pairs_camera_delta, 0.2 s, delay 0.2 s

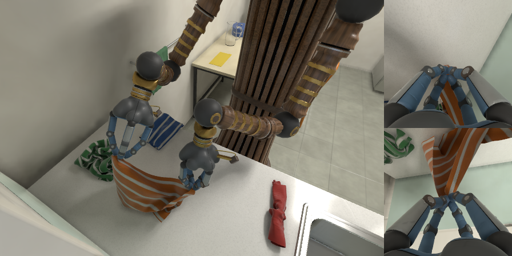R -223 75 619, -35 93 13, 24 22 -94, 2, tips 0 -8 178, 14 -1 180, 0 14 180, -14 -2 181. L 8 198 690, -13 86 50, 53 48 -69, 1, tips 0 10 179, 11 1 179, 0 -11 179, -13 -4 178. Camera 1701, 0 -67 -75

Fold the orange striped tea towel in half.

R: position x=+26 y=-6 z=+17 rotation rx=+0.7 ry=+0.3 rz=-0.2 grip=-2 thumb thumb_x=+0 thumb_y=+3 thumb_z=-2 index index_x=-10 index_y=+1 index_z=-5 middle middle_x=+0 middle_y=-9 middle_z=-5 ring ring_x=+12 ring_y=+2 ring_z=-6 | L: position x=+47 y=-2 z=-35 rotation rx=-6.9 ry=+1.7 rz=+4.1 grip=-1 thumb thumb_x=+0 thumb_y=-16 thumb_z=-10 index index_x=-22 index_y=-1 index_z=-14 middle middle_x=+0 middle_y=+23 middle_z=-14 ring ring_x=+21 ring_y=+4 ring_z=-13
